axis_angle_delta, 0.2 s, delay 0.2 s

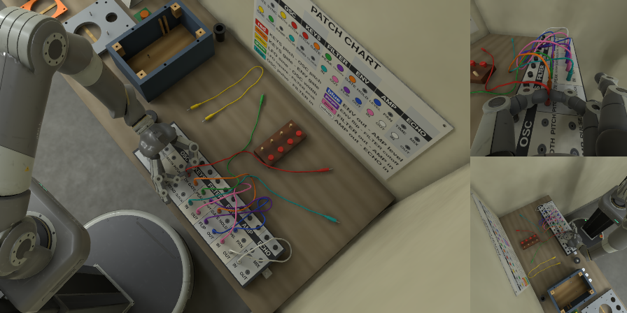R 446 -100 81, -5 -90 -44, -100 6 -1, 0, tips 0 -13 157, 30 95 176, 0 10 159, -30 96 175. Base. Camera 311 -425 1184, 23 22 -95, 66 -75 -2

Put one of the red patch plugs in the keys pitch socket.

position: 0.0 0.0 -0.1; rotation: -0.47 -0.88 0.02 0.1; gripper: 2.1; thumb: 0.0 -1.2 0.3; index: 0.0 2.8 -1.8; middle: 0.0 1.3 0.1; ring: 0.0 2.4 -1.4
base: 0.0 0.0 0.0
